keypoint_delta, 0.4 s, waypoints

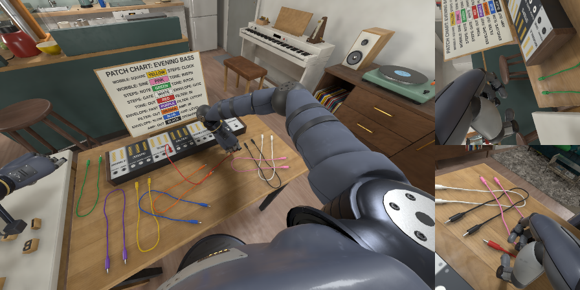R 73 563 443, 21 96 20, 70 0 -71, 11, tips 17 28 107, 17 66 108, 6 44 74, -10 41 66, -21 39 59. L -566 429 242, -60 64 47, -61 0 -79, 10, tips 18 -29 106, 18 -65 107, 6 -43 74, -10 -40 66, -22 -39 60. Base. Camera 604, 0 78 63, 100 0 0

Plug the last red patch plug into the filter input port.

R509522494508490525518490523t499500500i500500500m500500499r500500500l500500500 L500500500498500496503500504t500500500i500500500m500500501r500500500l500500500 B500500500
